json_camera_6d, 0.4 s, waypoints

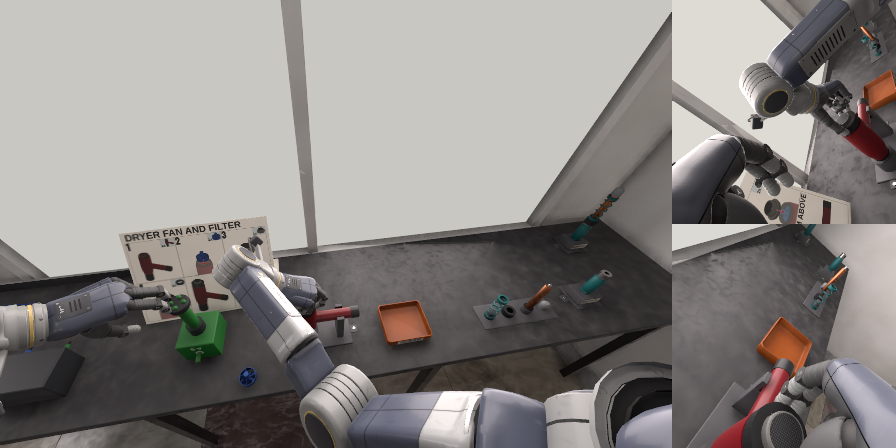R -85 208 677, 0 72 69, 98 -14 15, 51, tips 16 16 125, 24 82 125, 6 82 125, -10 40 61, -21 39 56. L -353 176 492, 17 43 89, -78 61 -15, 50, tips 15 -14 125, 23 -79 125, 6 -80 125, -10 -40 66, -21 -39 59. Base. Camera 812, 0 -72 -69
{"right": {"position": [-0.085, 0.208, 0.677], "rotation": [-0.206, -0.676, 0.708, 0.978, -0.141, 0.151], "gripper": 0.051, "thumb": [0.016, 0.016, 0.125], "index": [0.024, 0.082, 0.125], "middle": [0.006, 0.082, 0.125], "ring": [-0.010, 0.040, 0.061], "little": [-0.021, 0.039, 0.056]}, "left": {"position": [-0.353, 0.176, 0.492], "rotation": [0.607, 0.662, -0.440, -0.777, 0.611, -0.152], "gripper": 0.050, "thumb": [0.015, -0.014, 0.125], "index": [0.023, -0.079, 0.125], "middle": [0.006, -0.080, 0.125], "ring": [-0.010, -0.040, 0.066], "little": [-0.021, -0.039, 0.059]}, "base": [0.000, 0.000, 0.000]}

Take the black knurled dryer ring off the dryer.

{"right": {"position": [-0.085, 0.207, 0.678], "rotation": [-0.704, -0.492, 0.512, 0.710, -0.481, 0.514], "gripper": 0.037, "thumb": [0.017, 0.030, 0.122], "index": [0.023, 0.074, 0.124], "middle": [0.006, 0.073, 0.124], "ring": [-0.010, 0.040, 0.058], "little": [-0.021, 0.040, 0.052]}, "left": {"position": [-0.352, 0.176, 0.492], "rotation": [0.606, 0.663, -0.440, -0.777, 0.611, -0.152], "gripper": 0.050, "thumb": [0.015, -0.014, 0.124], "index": [0.023, -0.079, 0.125], "middle": [0.006, -0.080, 0.125], "ring": [-0.010, -0.040, 0.066], "little": [-0.021, -0.039, 0.059]}, "base": [0.000, 0.000, 0.000]}
